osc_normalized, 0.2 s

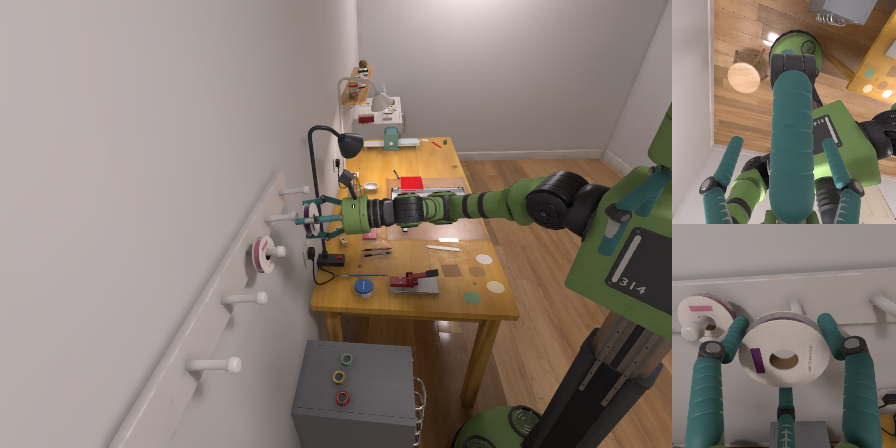R 464 -564 1311, 71 -70 -12, -57 -66 48, 74. L 348 -31 1489, 0 0 -100, 0 -100 0, 102. Camera 760 -10 1731, -46 -68 -57, -79 61 -8

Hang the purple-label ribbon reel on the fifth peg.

[0.007, -0.083, -0.008, 0.000, 0.000, 0.000, -0.43, 0.000, 0.000, 0.000, 0.000, 0.000, 0.000, -1.00]
